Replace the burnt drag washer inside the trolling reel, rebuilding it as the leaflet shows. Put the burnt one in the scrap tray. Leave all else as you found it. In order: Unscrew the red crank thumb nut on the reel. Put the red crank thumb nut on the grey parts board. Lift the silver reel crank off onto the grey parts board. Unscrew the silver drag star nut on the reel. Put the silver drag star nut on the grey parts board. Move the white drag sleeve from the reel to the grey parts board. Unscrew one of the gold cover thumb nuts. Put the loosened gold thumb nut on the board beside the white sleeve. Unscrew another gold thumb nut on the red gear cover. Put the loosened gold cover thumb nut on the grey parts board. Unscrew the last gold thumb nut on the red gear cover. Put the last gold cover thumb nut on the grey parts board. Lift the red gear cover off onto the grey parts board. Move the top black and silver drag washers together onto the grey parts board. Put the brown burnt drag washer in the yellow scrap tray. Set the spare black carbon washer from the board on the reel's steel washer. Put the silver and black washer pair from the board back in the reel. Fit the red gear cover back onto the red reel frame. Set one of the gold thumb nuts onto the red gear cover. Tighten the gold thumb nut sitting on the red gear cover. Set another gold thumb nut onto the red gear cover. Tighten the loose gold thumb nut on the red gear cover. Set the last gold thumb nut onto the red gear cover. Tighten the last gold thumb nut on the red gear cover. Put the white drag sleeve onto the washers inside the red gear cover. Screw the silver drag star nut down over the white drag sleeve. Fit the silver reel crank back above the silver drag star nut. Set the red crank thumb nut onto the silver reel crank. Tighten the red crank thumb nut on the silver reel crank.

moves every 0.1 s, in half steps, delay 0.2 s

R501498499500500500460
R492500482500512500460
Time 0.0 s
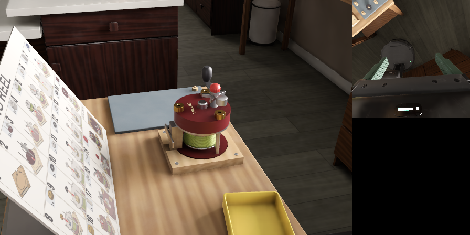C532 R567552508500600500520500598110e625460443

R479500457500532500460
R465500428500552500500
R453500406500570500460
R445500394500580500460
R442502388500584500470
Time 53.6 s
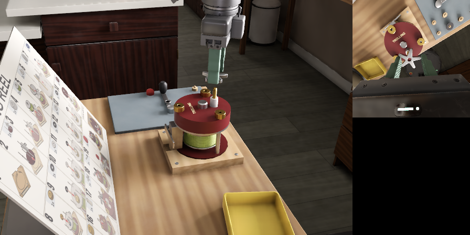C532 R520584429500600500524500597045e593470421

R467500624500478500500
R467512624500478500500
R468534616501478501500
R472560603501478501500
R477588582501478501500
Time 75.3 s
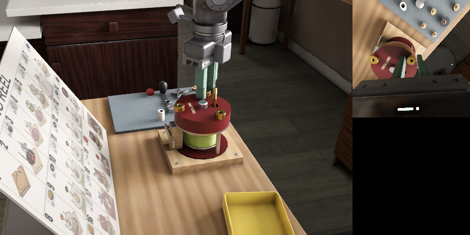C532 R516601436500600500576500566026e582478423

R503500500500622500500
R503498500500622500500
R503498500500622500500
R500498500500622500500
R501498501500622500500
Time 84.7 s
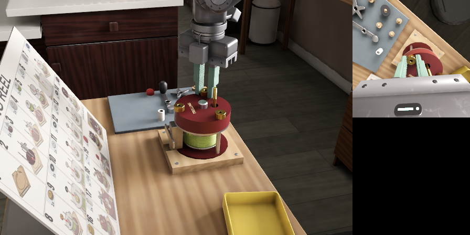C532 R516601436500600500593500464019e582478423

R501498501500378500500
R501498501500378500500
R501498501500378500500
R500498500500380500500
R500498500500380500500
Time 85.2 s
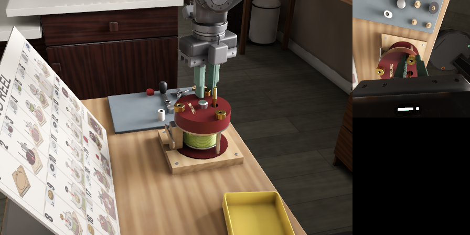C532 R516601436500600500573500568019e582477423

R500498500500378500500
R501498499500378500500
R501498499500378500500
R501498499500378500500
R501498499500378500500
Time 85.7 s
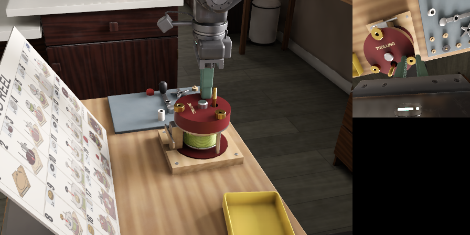C532 R516600436500600500481500598019e582477423

R501498499500378500500
R501498499500378500500
R501498499500378500500
R501498499500378500500
R501498499500378500500
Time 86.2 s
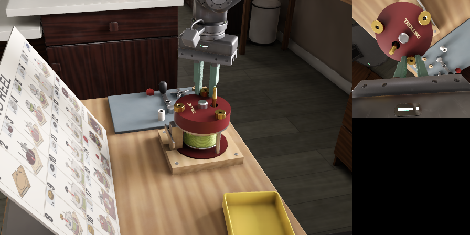C532 R516600436500600500401500514019e582477423

R501498499500380500500
R503498497500380500500
R504498498500378500500
R503498500500378500500
R501498499500404500500
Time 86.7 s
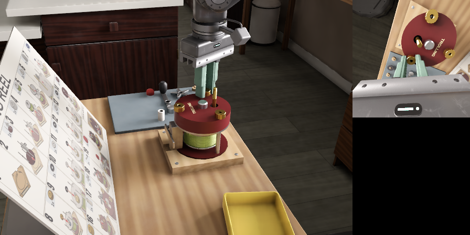C532 R516600436500600500444500417019e582477423

R501498499500452500500
hold
hold
R503498500500500500510
R503498500500500500506
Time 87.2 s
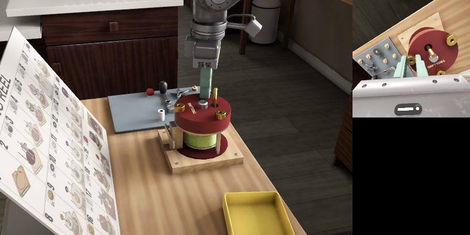C532 R516600436500600500484500401019e582477423

hold
hold
R500498500500510500500
R500498500500552500500
R501500501500594500500
R503500500500616500500
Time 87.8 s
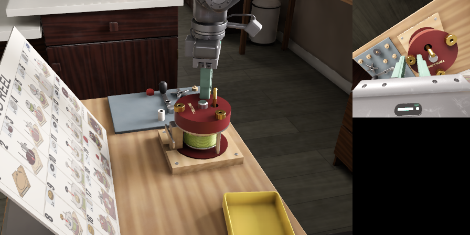C532 R516600436500600500477500403025e582478423

R503498500500622500500
R503498500500622500500
R501498501500622500500
R501498501500622500500
R501498501500622500500
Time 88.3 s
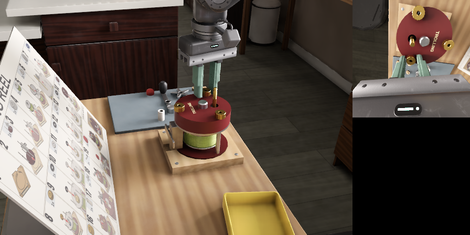C532 R516600436500600500404500473025e582477423

R503500500500620500500
R503500500500620500500
R503498500500622500500
R501498501500622500500
R501498501500622500500
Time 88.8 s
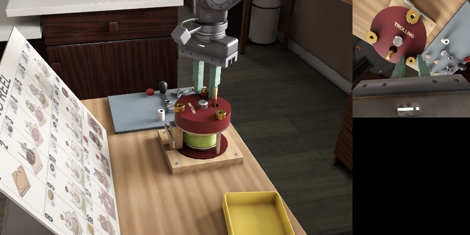C532 R516600436500600500434500575025e582477423

R501500499500622500500
R501498499500622500500
R503498500500622500500
R501498501499622501500
R501500501499620501500
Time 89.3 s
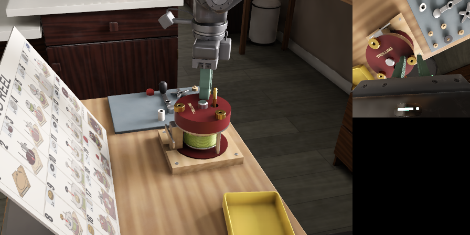C532 R516600436500600500540500592025e582477423

R501498501500620500500
R503498500500622500500
R503498500500622500500
R503500500500622500500
R501500501500622500500
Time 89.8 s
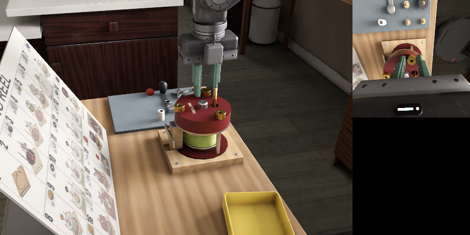C532 R516600436500600500599500516025e582477423

R501498501499622501500
R503498500499622501500
R503498500500612500500
R500498500500570500500
R500498500500526500500
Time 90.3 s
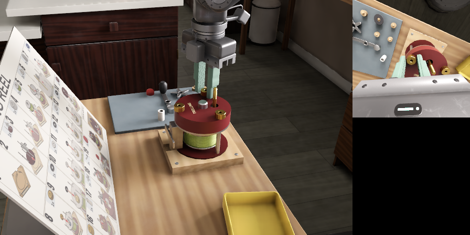C532 R516600436500600500547500412025e582477423

hold
hold
R503500500500500500474
hold
hold
hold
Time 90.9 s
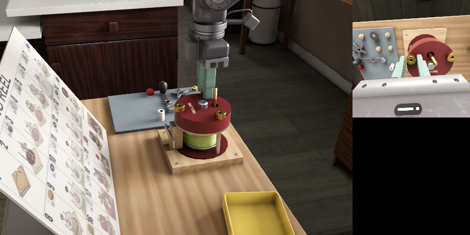C532 R516600436500600500528500404025e582478423

R501498501501492501500
R501498501501450501500
R501498501500404500500
R501498501500384500500
R501498501500380500500
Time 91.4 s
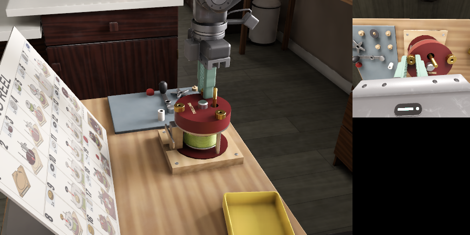C532 R516600436500600500551500414018e582478423

R501498501500378500500
R501498501500378500500
R501498501500378500500
R501498501500378500500
R501498501500378500500
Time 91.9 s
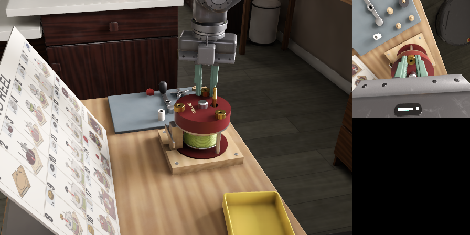C532 R516600436500600500600500508018e582477423

R501498501500378500500
R500498500500378500500
R500498500500378500500
R500498500500380500500
R501498499500380500500
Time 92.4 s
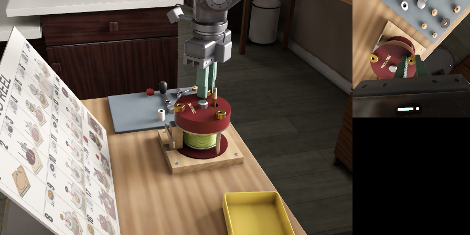C532 R516600436500600500546500589018e582477423

R501498499500378500500
R501498499500378500500
R501498499500378500500
R501498499500378500500
R501498499500378500500
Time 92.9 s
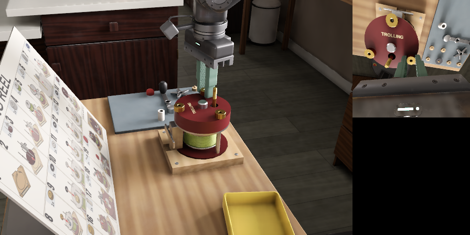C532 R516600436500600500432500573018e582477423

R501498499500378500500
R503498497500378500500
R503498497500378500500
R503498497500378500500
R501498499500378500500
